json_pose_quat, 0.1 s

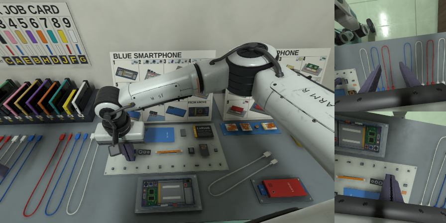R 420 42 35, 1 0 -100, 21 98 0, 3. L 397 365 165, 0 0 -100, 20 98 0, 60. Base. Camera 147 -21 526, 66 -18 -73, -26 -97 0
{"right": {"position": [0.420, 0.042, 0.035], "rotation": [0.003, 0.107, 0.994, 0.002], "gripper": 0.003}, "left": {"position": [0.397, 0.365, 0.165], "rotation": [0.001, -0.099, -0.995, 0.001], "gripper": 0.060}, "base": [0.000, 0.000, 0.000]}

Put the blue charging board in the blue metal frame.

{"right": {"position": [0.384, 0.009, 0.039], "rotation": [0.001, 0.107, 0.994, 0.000], "gripper": 0.005}, "left": {"position": [0.397, 0.364, 0.165]}}
